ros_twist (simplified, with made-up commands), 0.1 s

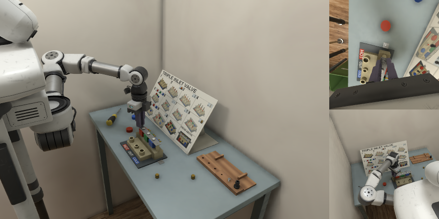R 592 89 89, 0 0 -100, 89 45 0, 16. Base. Camera 208 -750 646, 46 75 -47, 86 -51 1

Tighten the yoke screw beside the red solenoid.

twist: {linear: {x: 0.000, y: 0.000, z: 0.000}, angular: {x: 0.00, y: 0.00, z: 0.00}}
gripper: {position: 0.000}
cmd_vel: {linear: {x: 0.000, y: 0.000}, angular: {z: 0.00}}
